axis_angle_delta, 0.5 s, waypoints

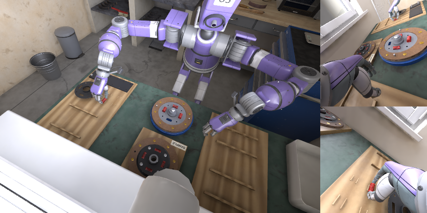R 557 -404 29, 1 0 -100, 100 -4 1, 14, tips 15 26 124, 15 67 126, 6 43 74, -10 41 66. L 522 188 72, 0 0 -100, -69 72 0, 43, tips 14 -18 124, 23 -75 126, 6 -76 126, -10 -40 66. Base. Camera 960 51 730, -57 -17 -80, -39 92 7

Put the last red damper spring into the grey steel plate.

right position: 0.0 0.0 2.1; rotation: 0.00 0.02 1.00 3.8; gripper: 0.0; thumb: 0.1 1.0 -0.2; index: 0.1 -1.0 -0.2; middle: 0.0 0.0 -0.5; ring: 0.0 0.0 -0.5
left position: 0.0 0.0 0.0; gripper: 4.3; thumb: 0.0 0.0 0.0; index: 0.0 -0.1 0.0; ring: 0.0 0.0 0.0
base: 0.0 0.0 0.0
